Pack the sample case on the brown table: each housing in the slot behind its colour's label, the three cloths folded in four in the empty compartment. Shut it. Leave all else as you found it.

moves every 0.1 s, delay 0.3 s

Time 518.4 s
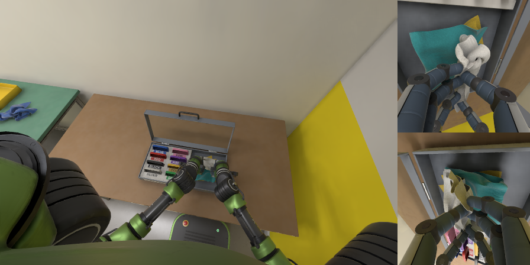C558 R515706321484591539484537408000t500500644i512513643m488509650e563648209 L498706324528591530518464591000t500504643i512491645m488494648e421647229

R498513486 L497513486
R498513486 L497513486
R498513486 L497513487
R498512488 L498511488
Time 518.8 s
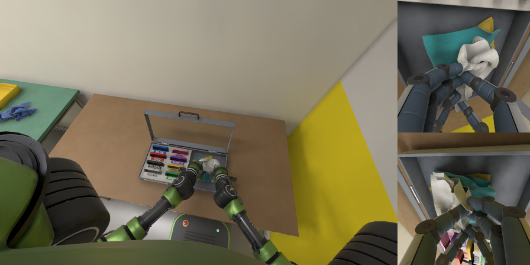C558 R514711316484591539485537408000t500500644i512513643m488509650e566648208 L497712319528591530518464591000t500504643i512491645m488494648e417645228

R498510490 L498510490
R499507492 L498508492
R499506494t500523485i500490496m500470484 L498506494
R500503496t500518489i500495498m500475487 Lt500481489i500513494m500523488
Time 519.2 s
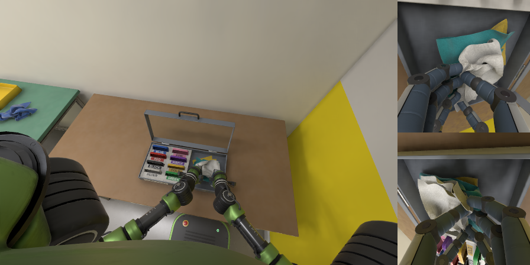C558 R513715312484591539485537408000t500500644i512513643m488509650e568647207 L496715315528591530518464591000t500504643i512491645m488494648e415645228

Rt500517490i500496499m500476488
Rt500520488i500494498m500474487 Lt500478487i500515493m500525486
R500500499t500522486i500491497m500472485 Lt500476484i500517491m500527484
Rt500524484i500489496m500470484
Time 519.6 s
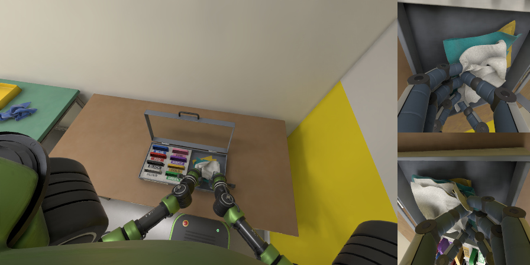C558 R513717310484591539485537408000t500499644i512513643m488509650e569647207 L496717313528591530518464591000t500504643i512491645m488494648e414644229

Rt500525483i500488495m500471485 Lt500476485
R500501500t500518488i500491497m500476487 L500501499t500482489i500513494m500521488
R500502499t500501496i500498500m500493494 L500502499t500498497i500502498m500505494
R500501498496500501500t500485501i500504503m500506497 L499501498497500501500t500512501i500493501m500491498
R500498496492500502500t500481502i500505503m500510498 L498498496492500501500t500516503i500491502m500488499
R499496494487500502500t500480503i500506503m500511499 L498496494486499502500t500516503i500491502m500487500
R498496493483500503500t500491501i500503501m500507500 L499496493483500503500t500508501i500495501m500493500
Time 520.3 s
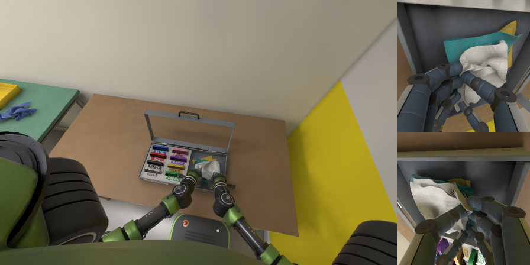C558 R513718310484591539485536408000t500499643i512513644m488509649e569647207 L496718313528591530518464591000t500504643i512491645m488493648e414644229

R498496493480500503500t500498500i500501500m500502500 L500496493480500504500t500502500m500498500
R498496494479500504500 L500496494479501504500t500499500
R498494494484500503500 L500494494484501503500
R498491495t500501500 L500491494
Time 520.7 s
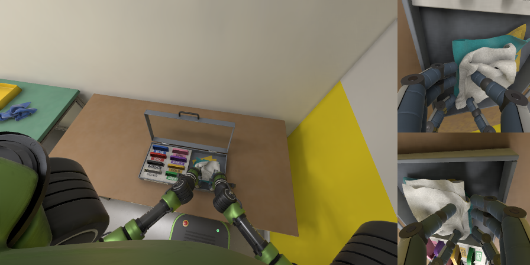C558 R513717308481595526483523404022t500479645i512518647m488518647e567647208 L495717311526595518518477596021t500520645i512482647m488482646e417645228

R499488495 L499487494
R499484496 L499485495i500501500
R499482496 L499482496
R499481497 L499482497
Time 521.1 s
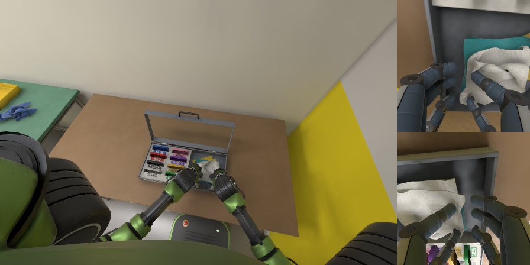C558 R512715305478597507483503402021t500480645i512518647m488518647e563649210 L494715309522597499519497598021t500519645i512481647m488482646e422647229

R500481497 L500481498
R500481498 L500481498
R500481498 L500480498
R499480498 L500480498
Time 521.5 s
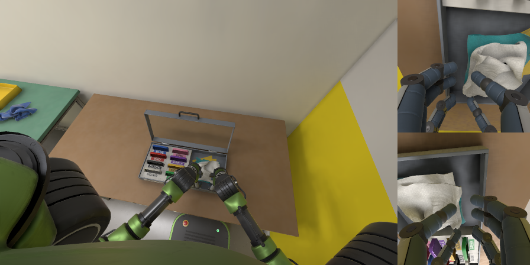C558 R512709305478597507483503402020t500481645i512518647m488518647e564648209 L494709308522598498519497598020t500519645i512482647m488482646e420646228

R499480498 L500480499
R499480499 L500481498
R500481499 L499481499
R500482499 L500482499
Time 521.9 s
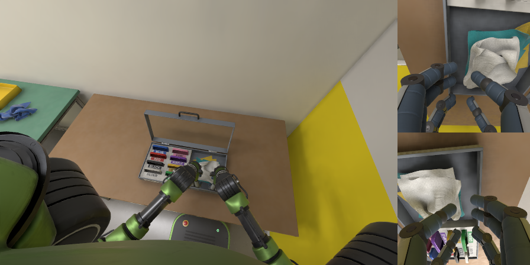C558 R512703304478597507483503402020t500481645i512518647m488518647e564648208 L494703307522598498519497598020t500519645i512482647m488482646e420646228

R500483499 L500483499
R500484499 L500484499
R500486499 L500486499
R500488499 L500488499
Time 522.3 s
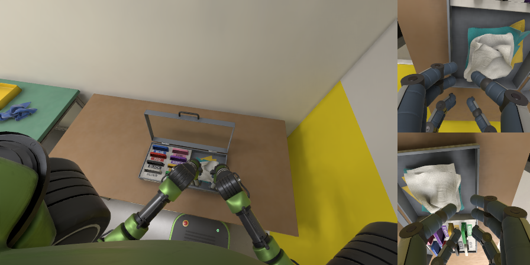C558 R512695304478597506483503402020t500481645i512518647m488518647e564648208 L494695307522598498519497598020t500519645i512482647m488482646e420646228

R500492499 L500491499
hold
hold
R500499500 L500500500
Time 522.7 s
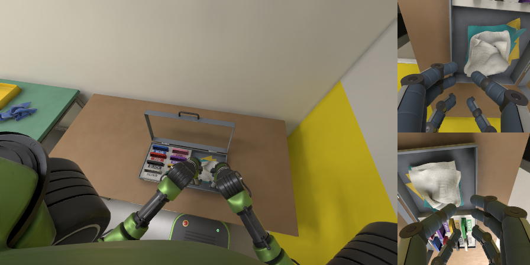C558 R512691303478597506483503402020t500481645i512518647m488518647e564648209 L494691307522598498519497598020t500519645i512482647m488482646e420646228

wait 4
R499501500 L499500500
hold
hold
hold
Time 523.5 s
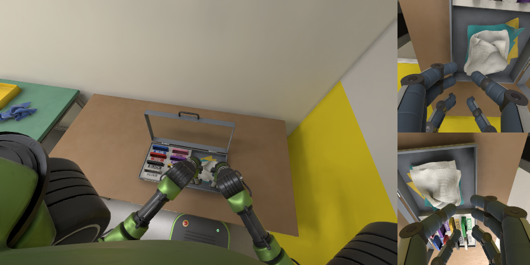C558 R512690304478597506483503402020t500481645i512518647m488518647e564648209 L494690307522598498519497598020t500519645i512482647m488482646e420646228

R501503503t500497500i500503500m500503500 L500503503t500503500i500497500m500497500
R503507506499500500500t500496500i500504500m500504500 L501507508499499501500t500504500i500495500m500496500
R505513511498500499500t500492500i500508500m500508500 L501513514t500508500i500491500m500492500
R507518515497500498500t500496500i500504500m500504500 L502517518498499502500t500504500i500496500m500496500
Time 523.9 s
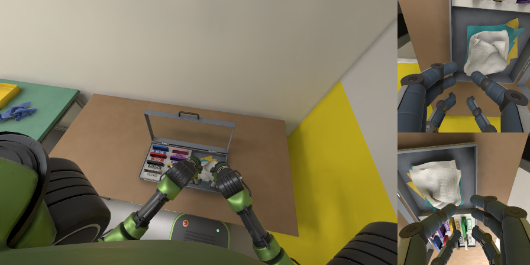C558 R511690304478597506483503402020t500481645i512518647m488518647e564648209 L494690307522598498519497598020t500519645i512482647m488482646e420646228

R507521517497500497500t500492500i500509500m500509500 L502521520498499503500t500508500i500492500m500492500
R508522516497500497500t500496500i500504500m500504500 L503522520498498503500t500504500i500496500m500496500
R506523514497500497500t500491500i500509500m500509500 L502523518498498503500t500509500i500491500m500491500
R505524512t500497500i500503500m500503500 L502524515498498503500t500503500i500496500m500496500
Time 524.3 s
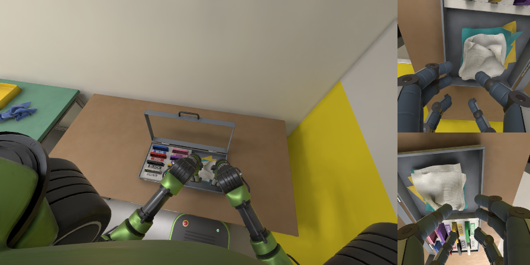C558 R513696309480598503483500401035t500473645i512525647m488525647e560650213 L494696313520598496518500598035t500527645i512475647m488475646e425648231

R503526510498501498500t500494500i500506500m500506500 L502526512499499503500t500505500i500494500m500494500
R503527508t500497500 L502527509t500503500
R502526507 L501526506500499501500
R502524504 L501524505
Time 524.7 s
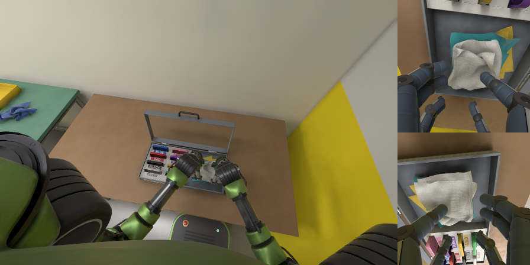C558 R515705313483599500483497402048t500467645i512532647m488532647e557651217 L495705319516598494516503599048t500533645i512468647m488468646e430650236

R501519502 L501520503
R500514501 L500515501
R500508500 L500508499
L500503499
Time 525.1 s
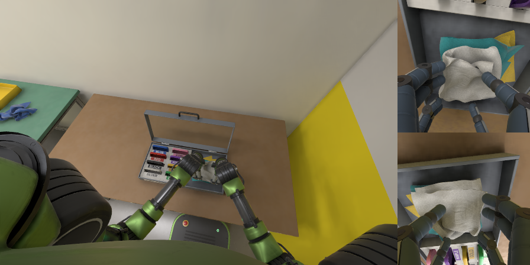C558 R516713315484599499482496402053t500464645i512535647m488535647e556651219 L495713321515599494515504599053t500536645i512465647m488465646e432650238

hold
hold
hold
R500503499 L500503499
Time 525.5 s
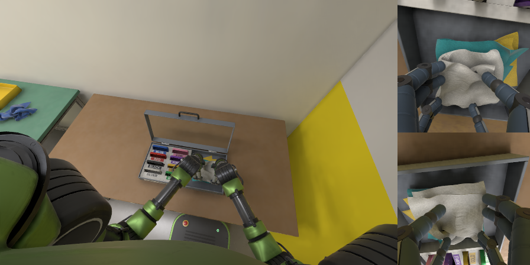C558 R516716316484599499482496402053t500464645i512535647m488535647e556651220 L495716321516599494515504599053t500536645i512465647m488465646e432650239

R499509499 L500509499
R499514499 L500514499
R499515499 L500514499
R500512499 L500512499
R500507499 L500507499
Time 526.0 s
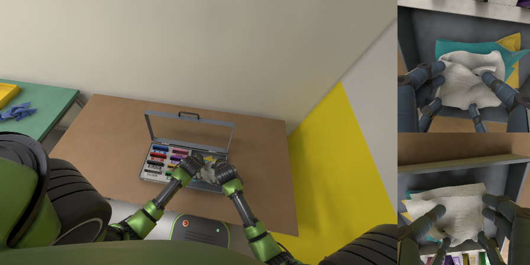C558 R516718316484599500482497402053t500464645i512535647m488535647e555651220 L495719321515599494515504599053t500536645i512465647m488465646e433651239

R500504499 L500504499
R499503499
Rt500499500 Lt500501500
R499502499
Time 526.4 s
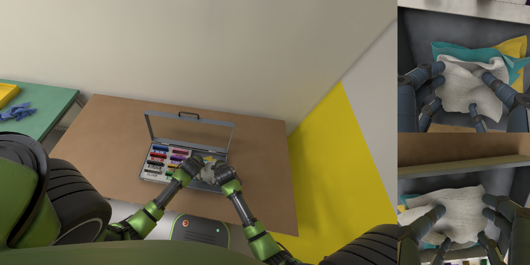C558 R516722316484599499482496402053t500464645i512535647m488535647e555651220 L495722321515599494515504599053t500536645i512465647m488465646e433651239

hold
R500502499 L501500499
L501501499
hold
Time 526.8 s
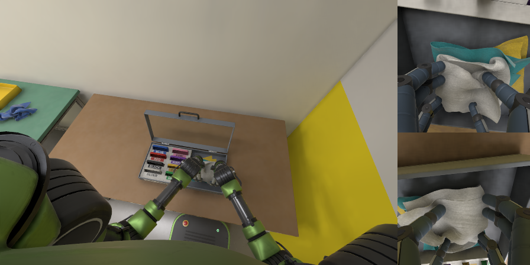C558 R516723316484599500482497402053t500464645i512535647m488535647e555651221 L495722321515599494515504599054t500536645i512465647m488465646e433651240

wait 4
Rt500499501
R500499499 L499498499
R500494499500500499500t500499500m500501499 L499493499
R500488499t500499500 L500487499i500499500
R499482500500500498500 L500480499501499501500
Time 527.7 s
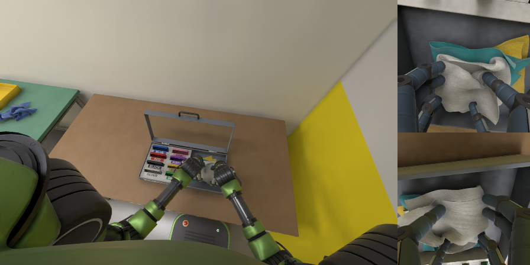C558 R516723316484599500482497402054t500464645i512535647m488535647e555651221 L496722321515599494515504599054t500536645i512465647m488465646e433651240

R499477500501500498500 L500475499501498501500
R499474499501500498500t500501500m500500501 L500473499501498501500i500501500
R500473499501500498500 L498472499501498500500i500501500
R501473499500500498500 L496472498501498500500
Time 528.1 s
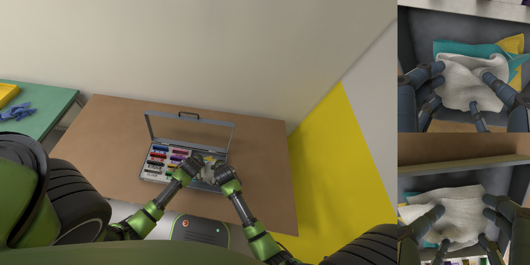C558 R516720316485599499482497402055t500463646i512535647m488535646e555651220 L496719321515599494515503599055t500536645i512465647m488465646e432650239

R502474500500500498500m500499500 L494472498501498501500
R502474500500500498500 L492473497501498501500
R503474500 L491474497
R504474500501500498500 L489475497501499500500
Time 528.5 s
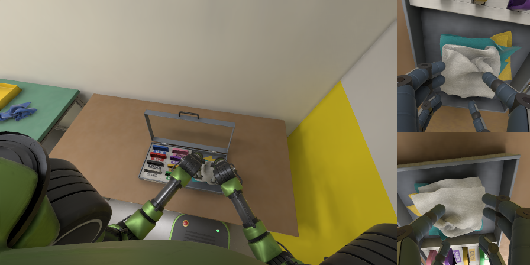C558 R516710316487599500482498402054t500464646i512535647m488536647e556651220 L495709321515599496512502599054t500536645i512465647m488465646e431650238

R504474500 L488475497501499500500
R504476499500500498500 L488477497501499501500
R504479499500500498500 L489480497501499501500
R503484500 L491485497
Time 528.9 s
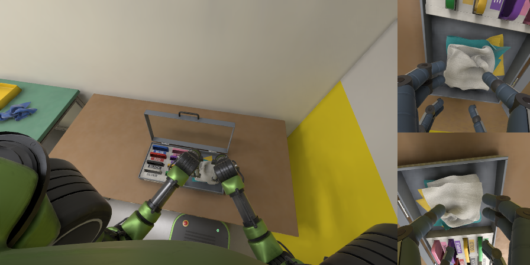C558 R517700316490599501482499402054t500464646i512535647m488535647e556651220 L491698320514599498510501599054t500536645i512465647m488465646e430649235

R502489500 L494489498500499500500
R501494499 L497494498
R501497499
hold
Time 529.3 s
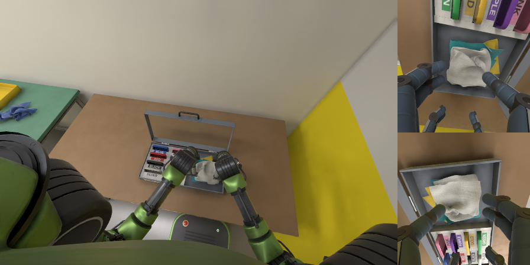C558 R518694316491600501482500402054t500464646i512535647m488535647e556651221 L488692320514599499509500600054t500536645i512465647m488465646e429649233

hold
hold
R498496501t500501500i500499500m500499500 L493498501500498501500
R496492502501500499500 L485497504500495501500
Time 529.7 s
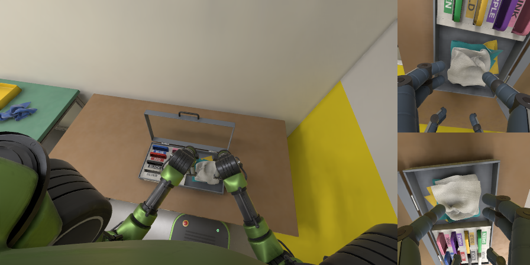C558 R519692316491600501482500402054t500464646i512535647m488535647e555651221 L487691319514599499509500600054t500536645i512465647m488465646e429649233

R494486505502500499500t500505499i500497500m500497500 L474495506500492501500
R492483507503500499500t500501500i500499500m500499500 L466494508500490502500
R491480509504500499500m500499500 L462492509500488502500
R490480509504500498500t500499500 L460492510499487503500
R490480509503500498500 L460492510499487503500
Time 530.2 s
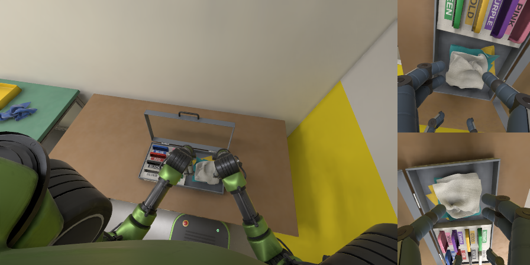C558 R518690317492600502482501402052t500465646i512534647m488534647e555651222 L483690321513599499504501600054t500536645i512465647m488465646e429649232

R490480509503500499500i500499500m500499500 L460492510499488503500
R491481509503500499500 L460493510500488503500
R490481510503500499500t500501500 L459493509500487503500
R490481510503500498500 L460493509500487503500
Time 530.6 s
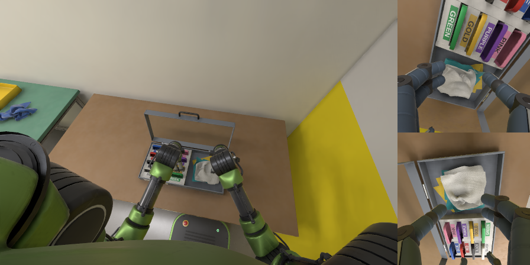C558 R514683321494600507482505402050t500466646i512533647m488534647e553652226 L469688324511599500488502599054t500536645i512465647m488465646e433649229

R490481510504500498500i500499500m500499500 L460493509500487503500
R489482511 L460493509499488503500
R489482511503500499500t500501500 L459494509499488503500
R489482511503500499500 L459494508499488503500
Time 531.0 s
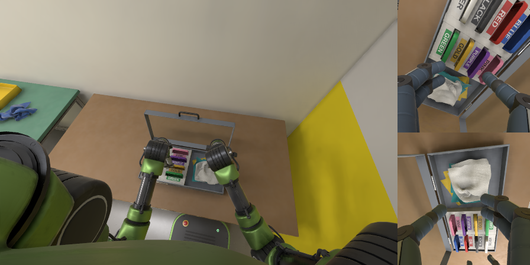C558 R511676325496599511482510402049t500467645i512533647m488533647e550652233 L453685328508600501471502596054t500536645i512465647m488465646e439649229

R489483511504500498500i500499500m500499500 L460495508500487503500
R489483511504500498500 L460495508500487503500
R489483512504500499500t500501500 L460495508500487503500
R489483512503501499500m500499500 L459495508499487503500
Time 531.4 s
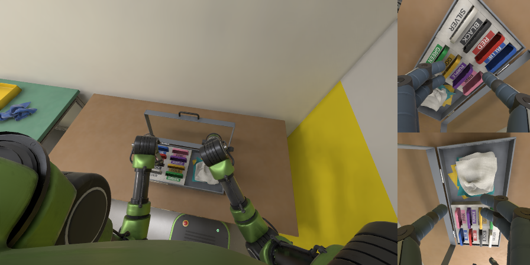C558 R507670329497599514482513403048t500467646i512532647m488532647e547652237 L440683331505600500459502591054t500536645i512465647m488465646e442650232

R488483512503500499500 L459496508499487503500
R488483511503500499500 L459496509499488502500
R488482511503500499500t500501500i500499500m500499500 L459497508500488502500
R488482511503500499500 L458497506500488501500
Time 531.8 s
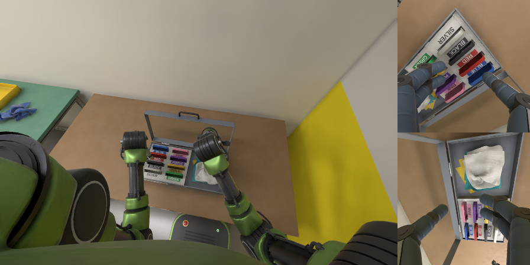C558 R503664334499598518482518403046t500468646i512531647m488532647e543651242 L425682335502600500445501583054t500536645i512465647m488465646e444651238

R489483511503500499500 L458497505500488501500
R488483511503500499500i500499500 L457497503500488501500
R488484512503500499500t500501500m500499500 L457497501500488501500
R488484513503500498500 L457497500500489501500
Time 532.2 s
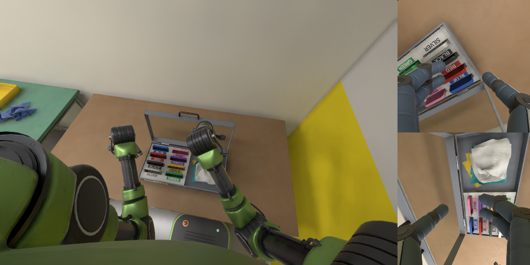C558 R498657339501597522482522404045t500469646i512531647m488531647e538649249 L408681338501600500431501573054t500536645i512465647m488465646e444652248

R489484513504500498500t500501500i500499500 L457497499500489501500
R489485513 L457497497500489501500
R488486513504500499500t500501500m500499500 L457497496500489501500
R488487514504500499500i500499500 L458497494500489501500
